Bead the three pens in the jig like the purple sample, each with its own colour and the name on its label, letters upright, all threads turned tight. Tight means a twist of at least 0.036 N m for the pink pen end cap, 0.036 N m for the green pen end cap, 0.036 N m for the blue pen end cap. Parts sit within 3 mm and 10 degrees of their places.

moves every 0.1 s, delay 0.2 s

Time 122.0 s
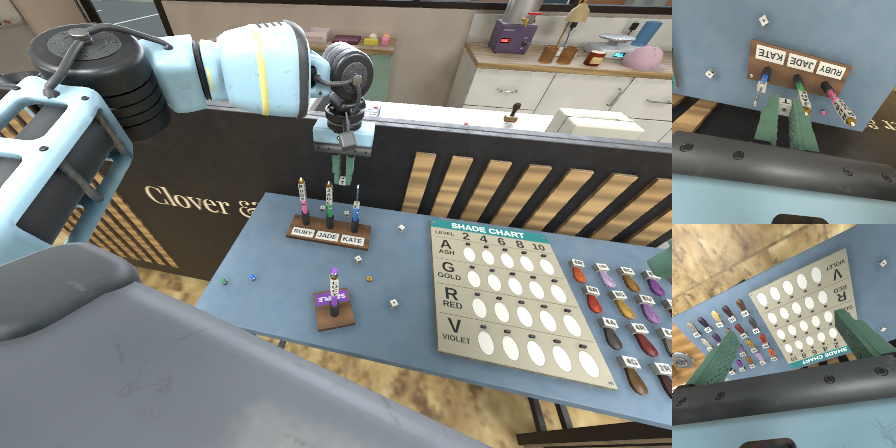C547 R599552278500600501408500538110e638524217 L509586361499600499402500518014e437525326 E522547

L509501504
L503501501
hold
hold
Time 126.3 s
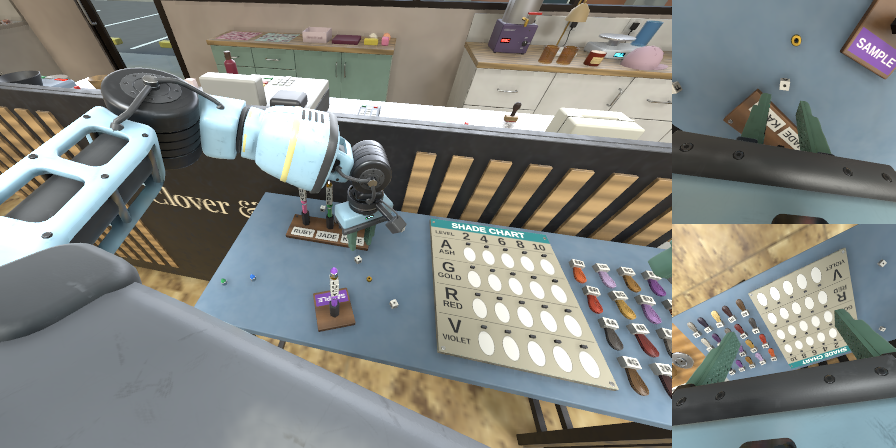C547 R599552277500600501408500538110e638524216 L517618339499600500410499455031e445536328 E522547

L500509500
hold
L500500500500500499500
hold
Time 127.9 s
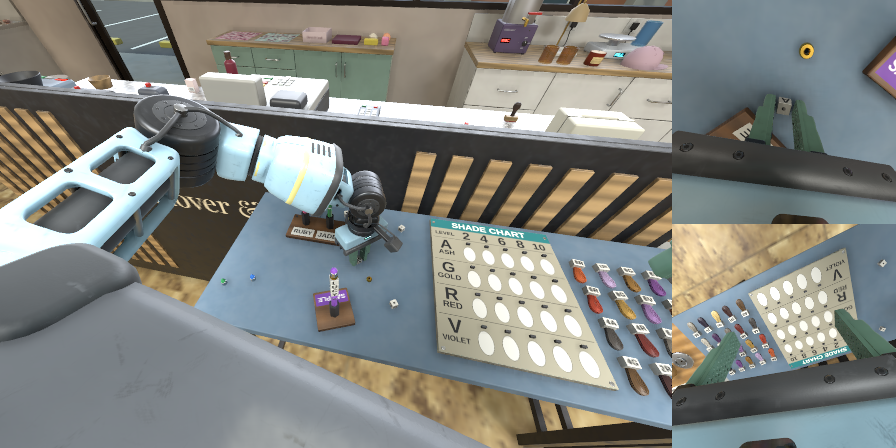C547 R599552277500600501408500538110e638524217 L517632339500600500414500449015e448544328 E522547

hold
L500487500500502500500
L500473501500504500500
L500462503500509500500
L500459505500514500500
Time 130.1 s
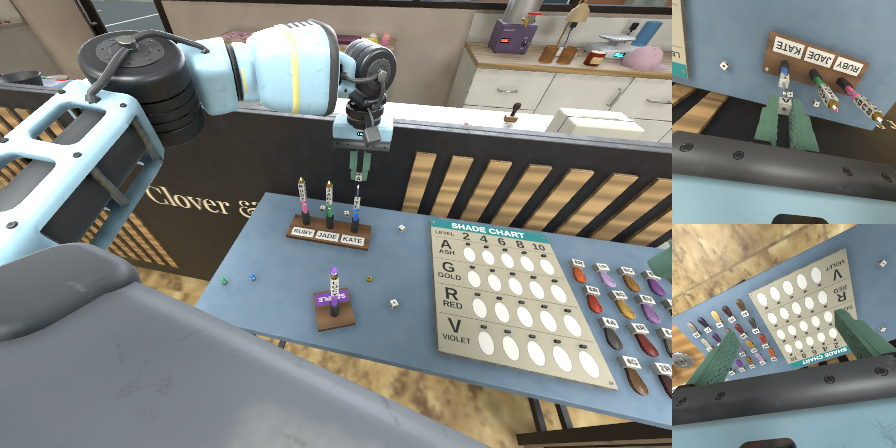C547 R599552277500600501408500538110e638524217 L516586364500600500401500516014e448526326 E522547

L500506499
L500506499
L500506499
L500505500
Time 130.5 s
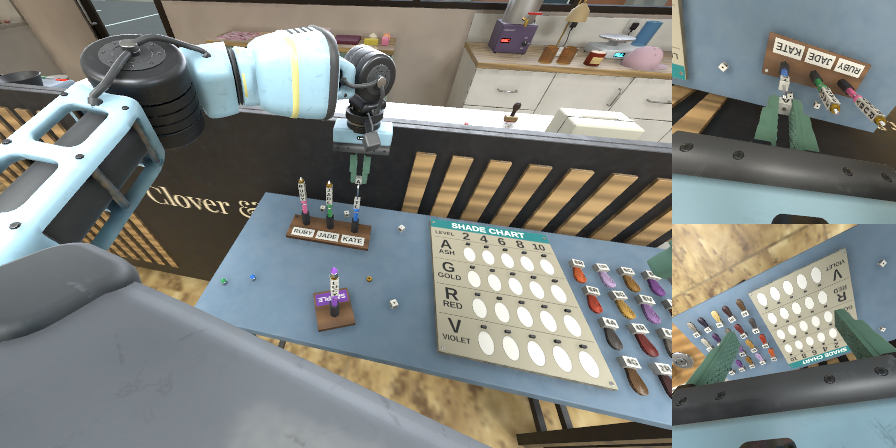C547 R599552277500600501408500538110e638524217 L516588363500600500401500515014e448527327 E522547

L500505500
L500504500
hold
hold
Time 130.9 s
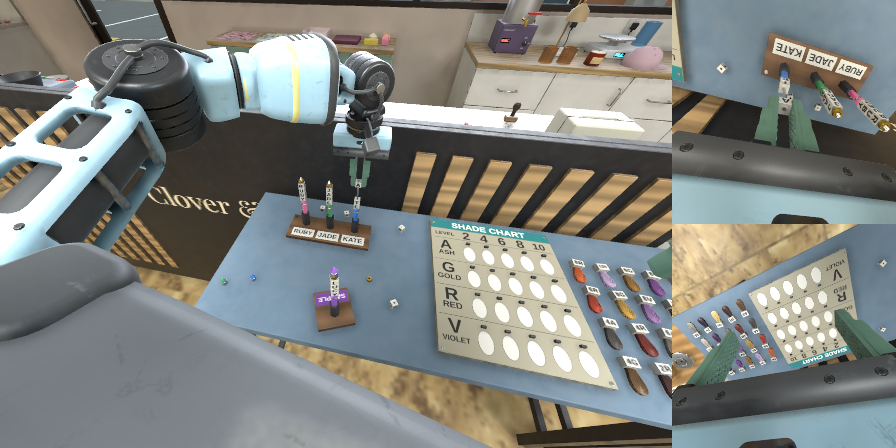C547 R599552277500600501408500538110e638524217 L516590363500600500401500515014e448528327 E522547

hold
L500510500
L500519500
L500522500
L500518500
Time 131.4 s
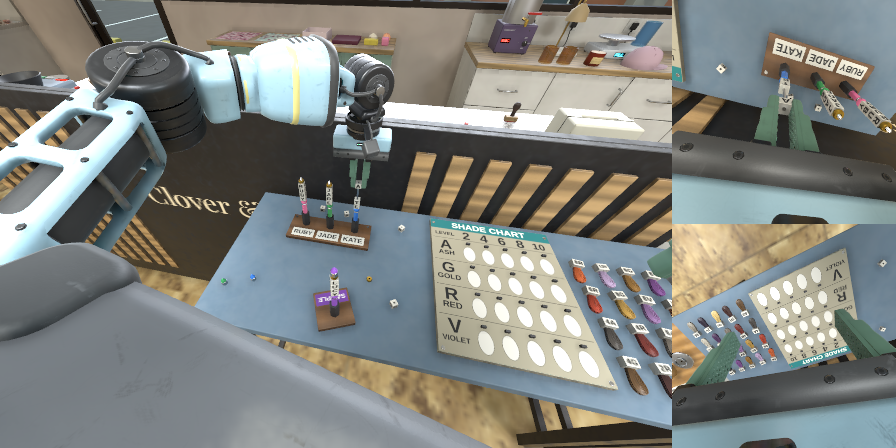C547 R599552277500600501408500538110e638524217 L516592363500600500401500515014e448529327 E522547

L500511500
L500504500500500500517
hold
hold
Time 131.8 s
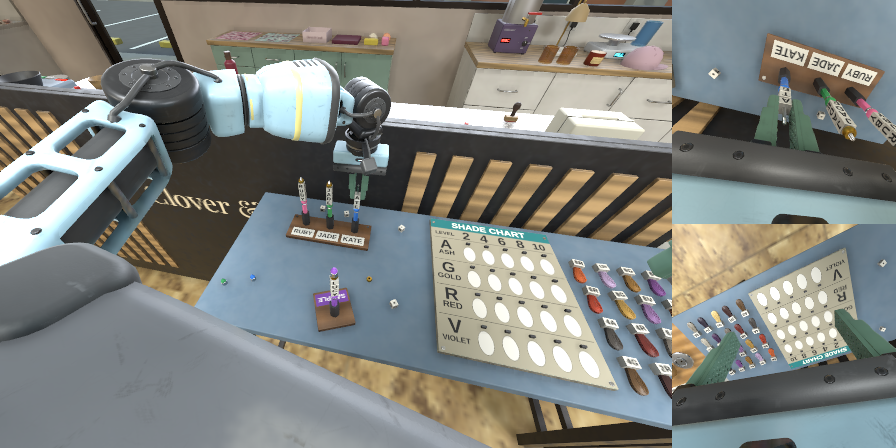C547 R599552277500600501408500538110e638524217 L516600363500600500401500515014e448533328 E522547

hold
hold
hold
L500488500500499500500
L500476500500497500500e500485498
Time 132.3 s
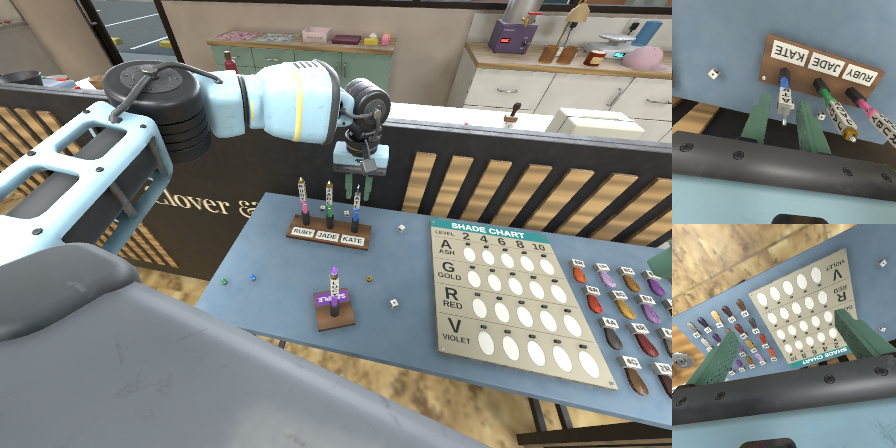C547 R599552277500600501408500538110e638524217 L516600363500600500401500515031e448533328 E522547

L499470501500491500500
L497471503500486500500
L494472506500483500500
L491475509500482500503
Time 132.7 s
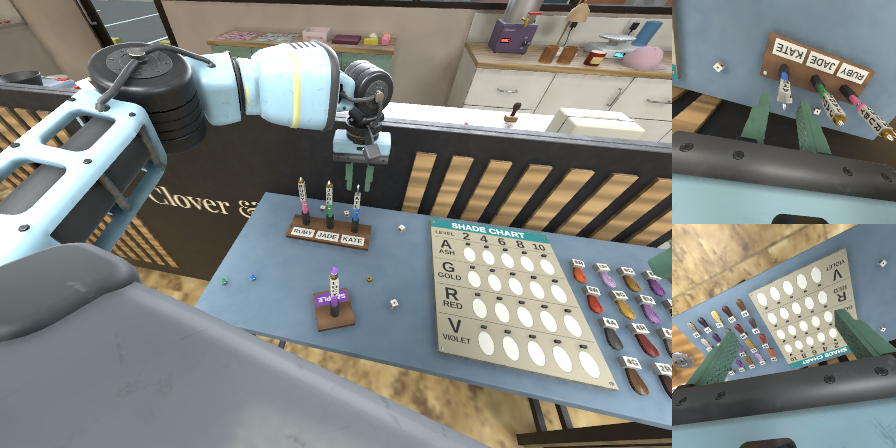C547 R599552277500600501408500538110e638524217 L516589363500600500400500506031e448527327 E522547

L487482513500482500500
L484489518500482500500
L483500519500483500500
L482509519500483500500
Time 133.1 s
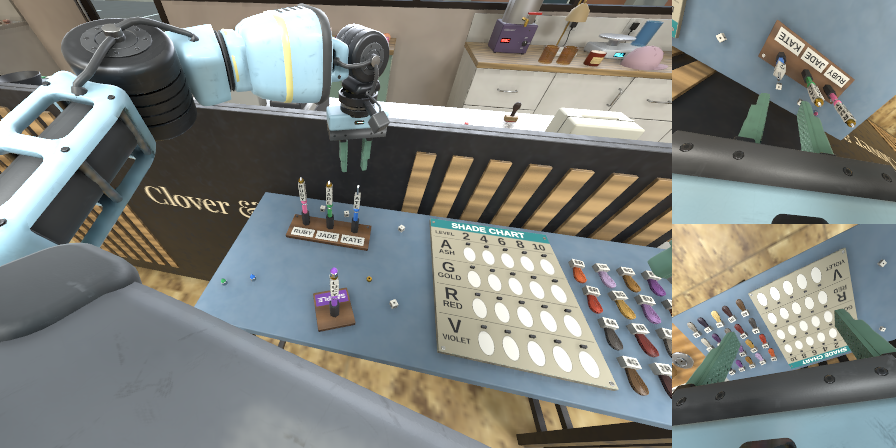C547 R599552277500600501408500538110e638524217 L511580368500600500402500479034e446523326 E522547

L483516518500483500500
L485518516500482500500
L487521514500482500500
L488523513500483500500
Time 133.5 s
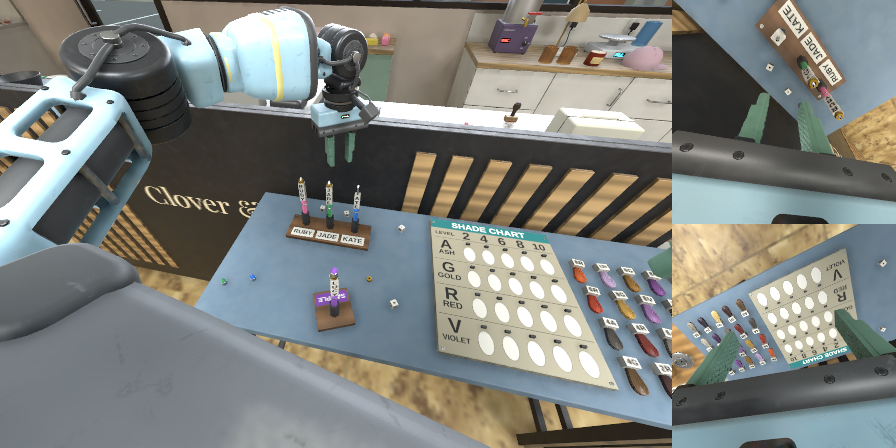C547 R599552277500600501408500538110e638524217 L504583375500600500410500457034e444526326 E522547

L489524512500483500500
L490525510500483500500
L491526509500482500500
L492527509500482500500e503510501
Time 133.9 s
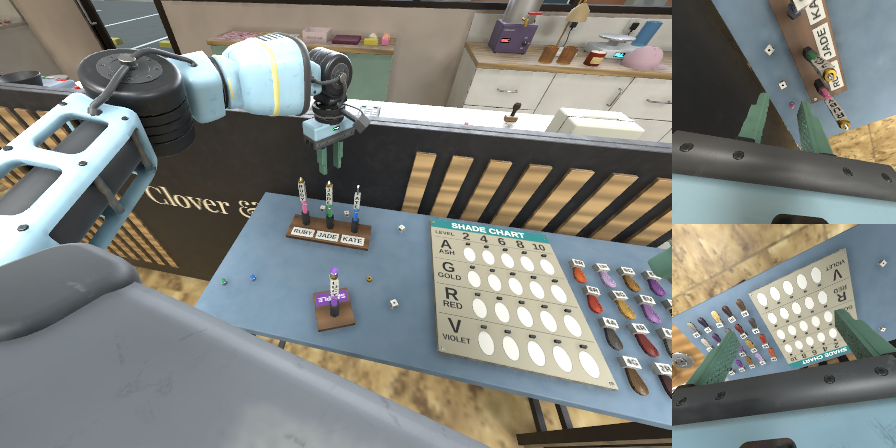C547 R599552277500600501408500538110e638524217 L499593381500600499425500434034e444531327 E522547

L493527508501483500500e504510501
L494526506501483500500
L495527505500483500500
L496530504500483500500
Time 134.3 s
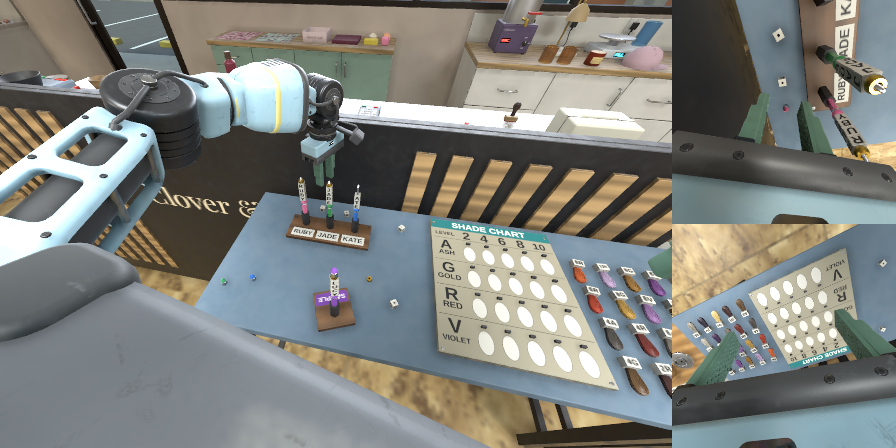C547 R599552277500600501408500538110e638524217 L495605385500600500445500416034e444537328 E522547

L497529504500482500500
L498527503500484500500
L499523501500489500500
L499517500500494500500
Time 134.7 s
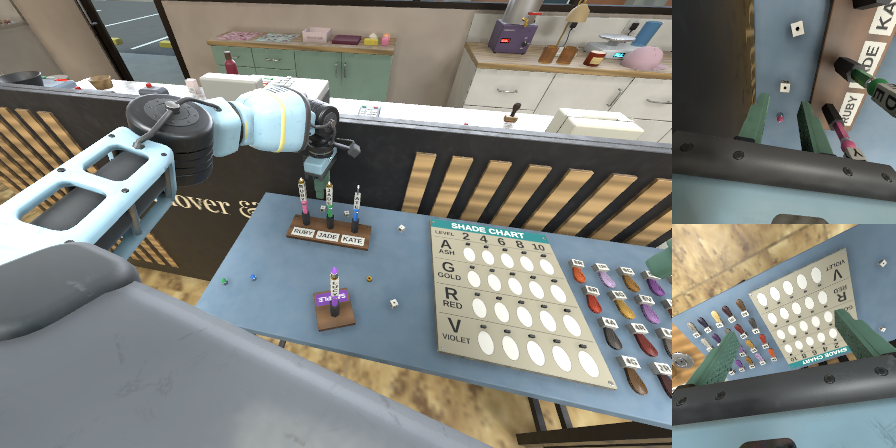C547 R599553278500600501408500538110e638524217 L493619387500600499473499404034e448546328 E522547

L499509501
hold
hold
hold
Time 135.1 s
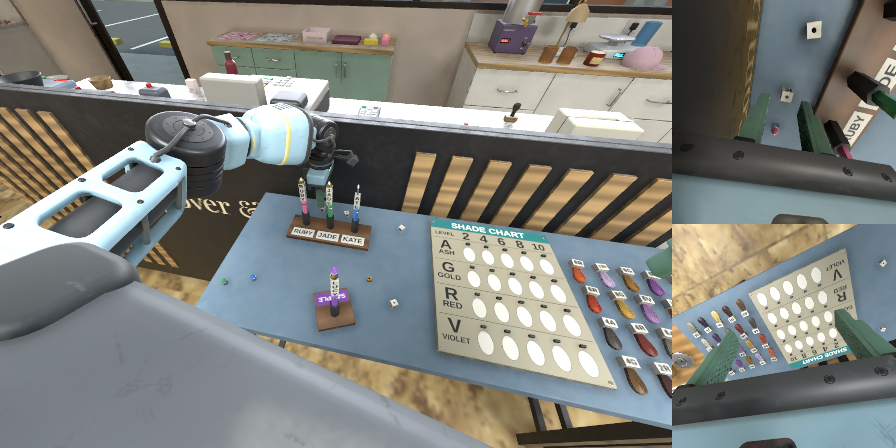C547 R599553278500600501408500538110e638524217 L493626388500600499481499402034e449549328 E522547

L500509500
L500517500
L500518499
L500513500501500500476
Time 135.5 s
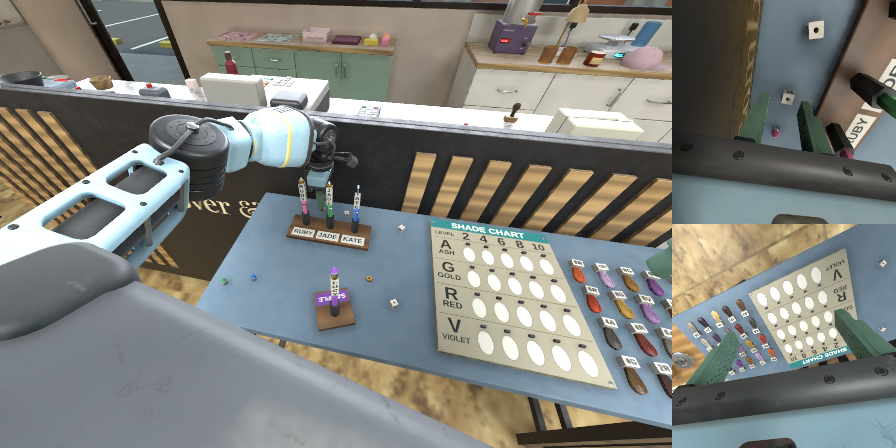C547 R599553278500600501408500538110e638524217 L493628388500600499481499402034e449550328 E522547

L500507500
hold
hold
hold
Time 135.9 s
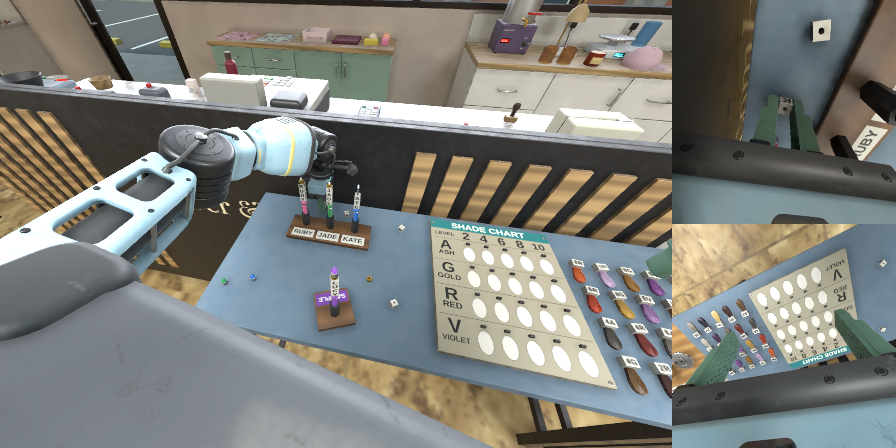C547 R599553278500600501408500538110e638524217 L493633387500600500481500402014e450553328 E522547

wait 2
L500483500
L500466500
L501453500
L501450498499499501500
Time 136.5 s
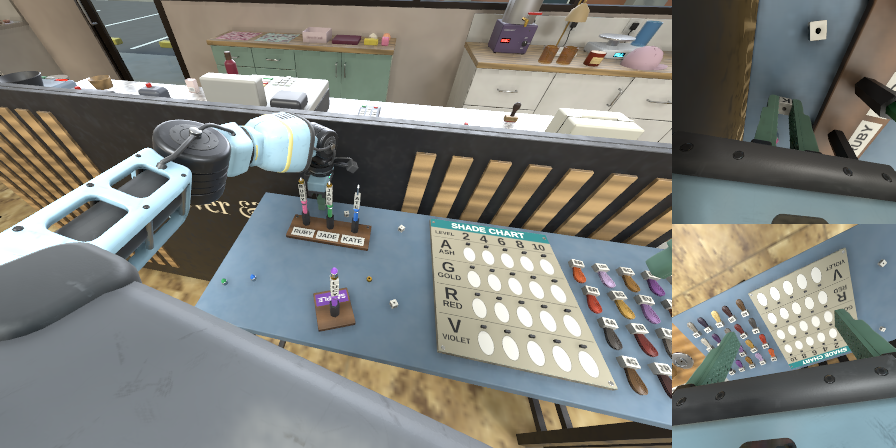C547 R599553278500600501408500538110e638524217 L493628387500600500481500402014e449552328 E522547

L503445498
L504446496
L504446494500499500500
L506447493e498468495
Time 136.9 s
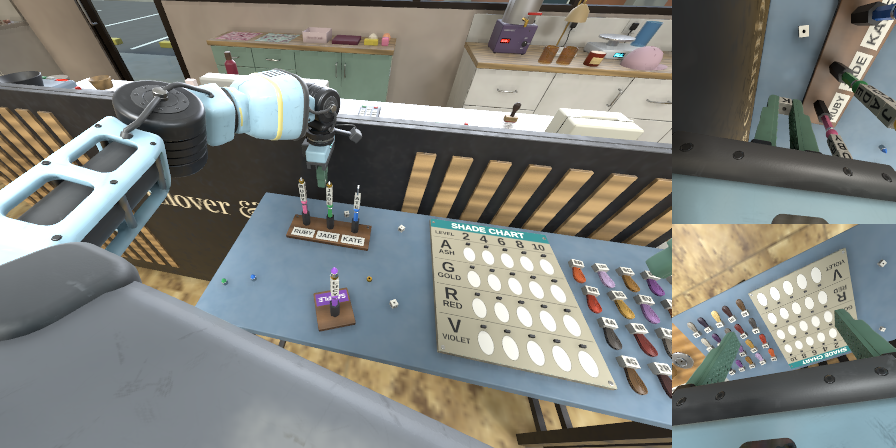C547 R599553278500600501408500538110e638524217 L494605387500600500482500402014e445539328 E522547

L511448488e502470495
L517454482499499500500e503475494
L524471474
L530493467500499500500
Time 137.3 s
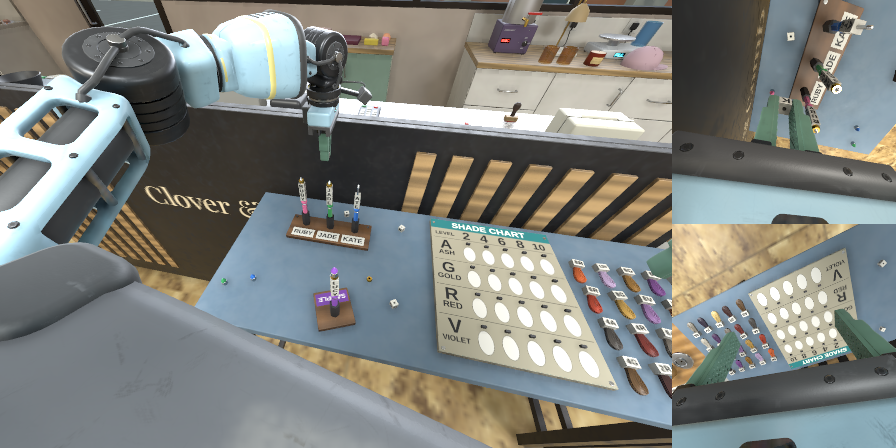C547 R599552277500600501408500538110e638524217 L498582382500600500483500401014e444526326 E522547

L531510467
L528521471
L521521478
L513514485
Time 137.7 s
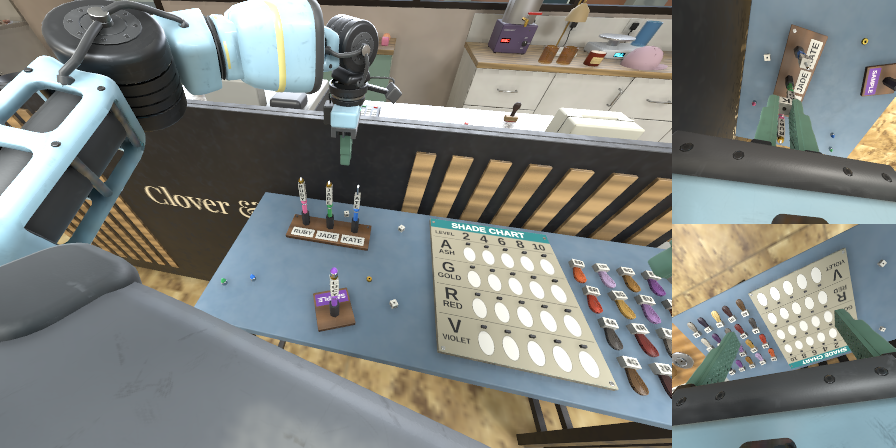C547 R599552277500600501408500538110e638524217 L510580369499600500484500401014e446520325 E522547

L506507492
L502503497
hold
hold
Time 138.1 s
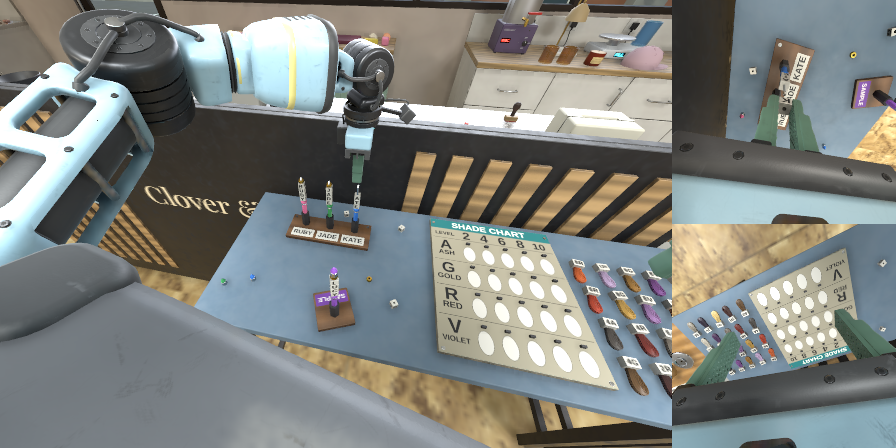C547 R599552277500600501408500538110e638524217 L515586363500600500484500401014e448522325 E522547

hold
L501502500500499500500
L501505500
L501506500
L501505500
L501505500
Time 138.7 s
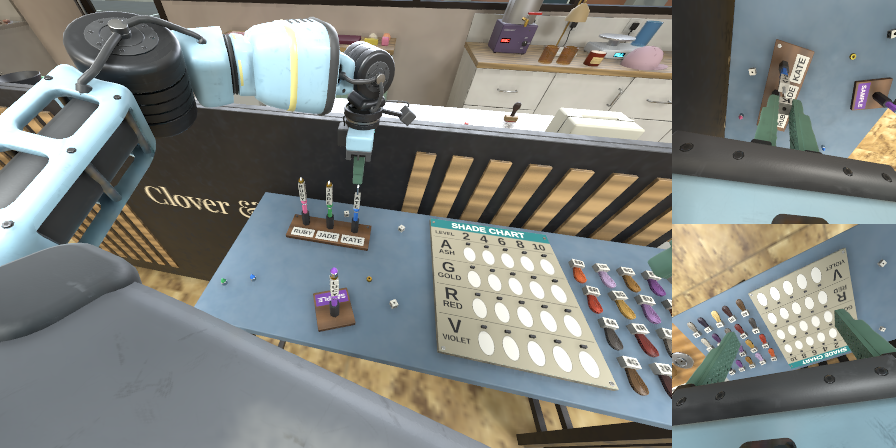C547 R599552277500600501408500538110e638524217 L515587363500600500485500401014e448523326 E522547

L501506500
L500506500
L499505500
hold
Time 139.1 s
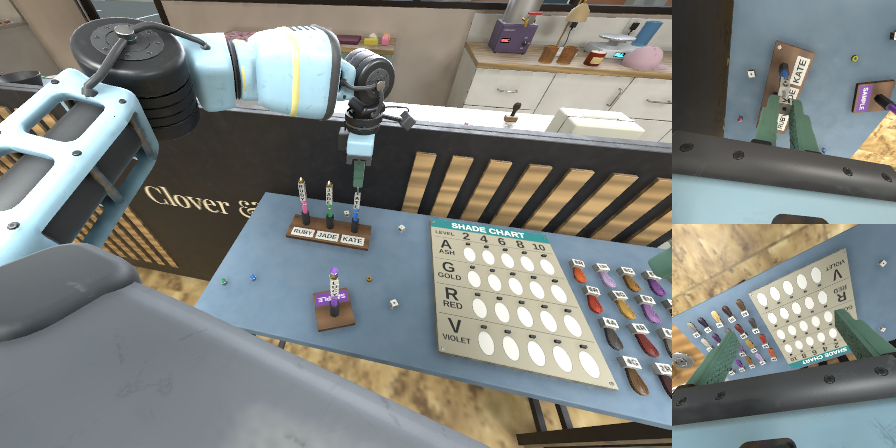C547 R599552277500600501408500538110e638524217 L516589363500600500485500401014e448524326 E522547

L500500500
hold
hold
L500506500
L500512500
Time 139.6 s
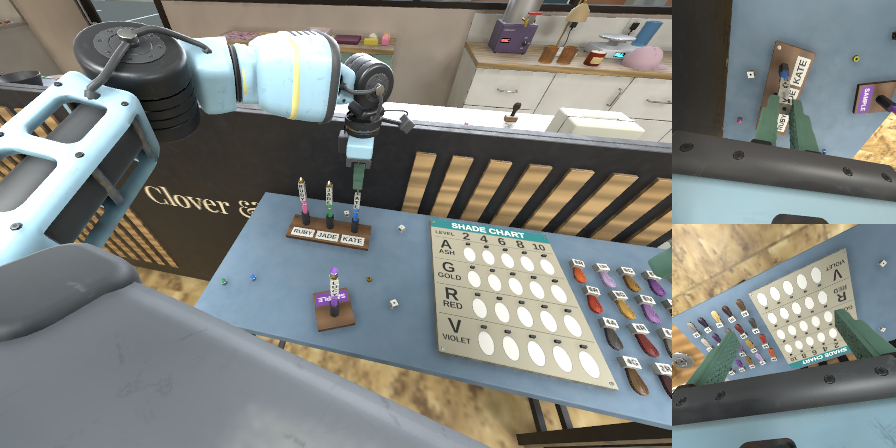C547 R599552277500600501408500538110e638524217 L516590363500600500485500401014e448525326 E522547

L500514500
L500511500
L500508500
L500503500500500500517
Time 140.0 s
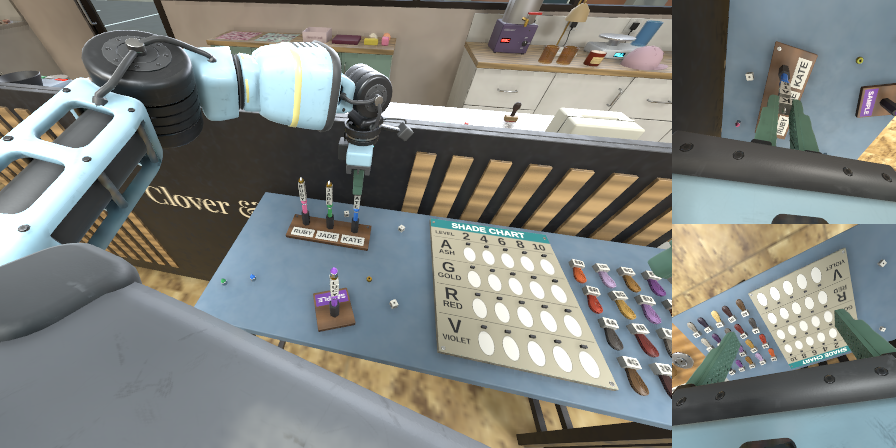C547 R599552277500600501408500538110e638524216 L516595363500600500485500401014e448526326 E522547

hold
hold
hold
hold
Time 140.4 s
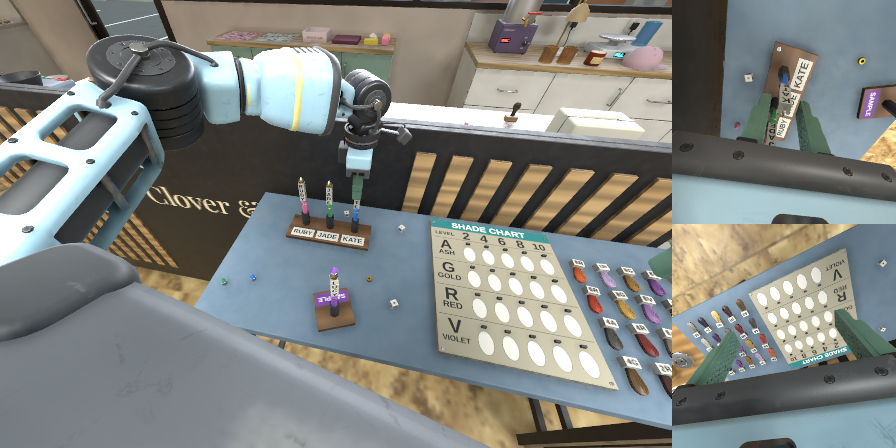C547 R599552277500600501408500538110e638524217 L516596363500600500485500401031e448528327 E522547

hold
L500488499500501500500
L501476497500503500500e500485497
L503472485500508500500
L505478472500514500500
L507494464500516500500
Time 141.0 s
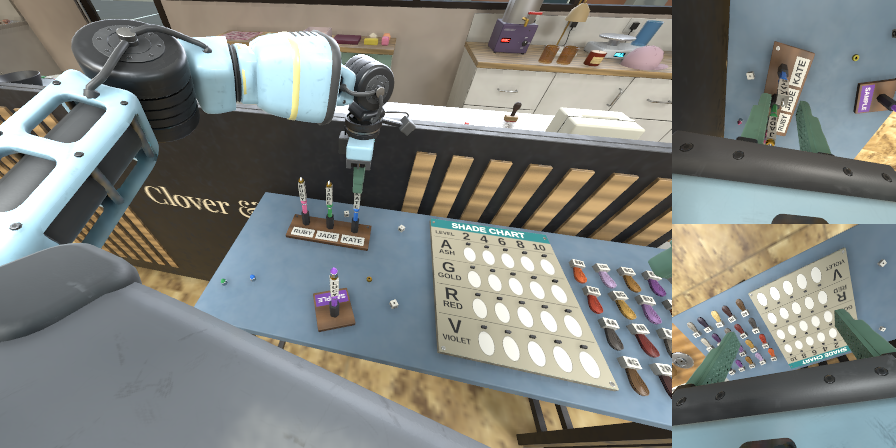C547 R599552277500600501408500538110e638524216 L516588360500600500479500402031e448522325 E522547

L507514461499517500500
L507526463499517500500
L506530466500517500500
L506534468500517500500
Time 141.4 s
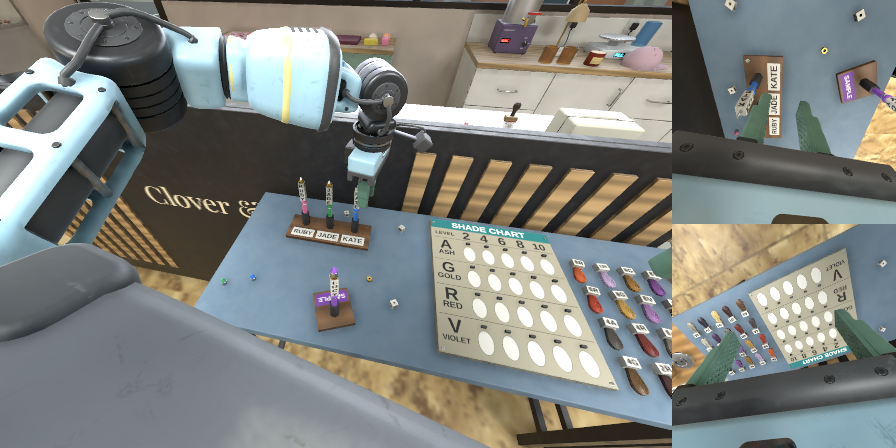C547 R599552277500600501408500538110e638524217 L519590346500600500458500409031e445521325 E522547

L506537471500517500500e508513502
L505539475500516500500
L504540479499516500500
L503541484499516500500
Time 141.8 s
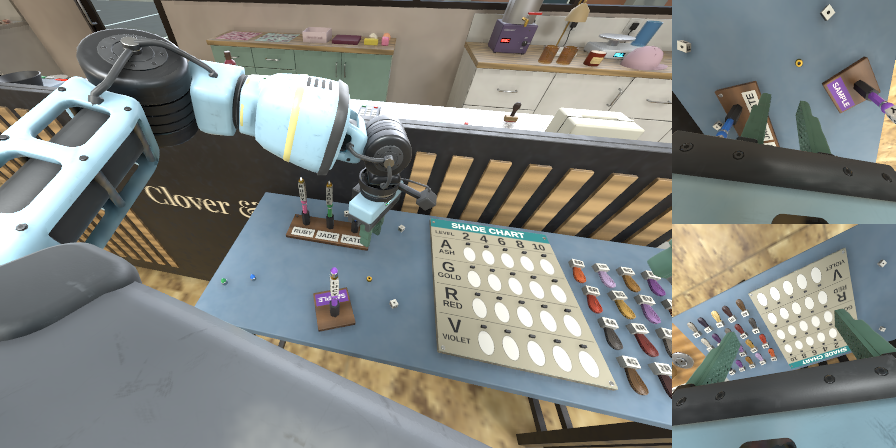C547 R599552278500600501408500538110e638524217 L522605332500600500436500423031e447526327 E522547

L502536489500513500500
L501527494500508500500
L500519497500504500500
L500510499
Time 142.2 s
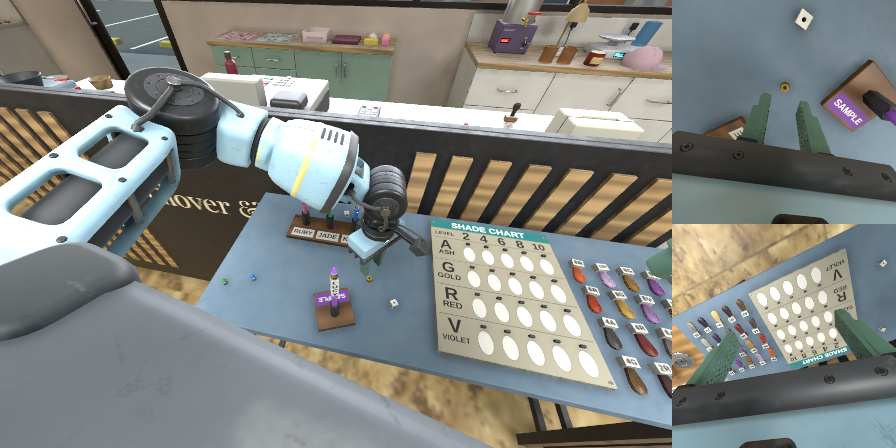C547 R599553278500600501408500538110e638524217 L523622326499600499421499439031e451536328 E522547

hold
hold
hold
L500508501
L500517501
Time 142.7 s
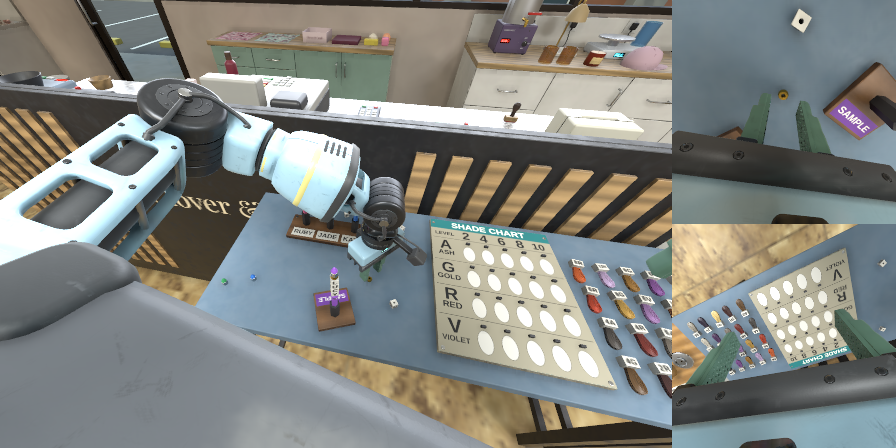C547 R599553278500600501408500538110e638524217 L523626325499600499420499440031e453539328 E522547

L500518500e504507500
L500513500
L500507500
hold
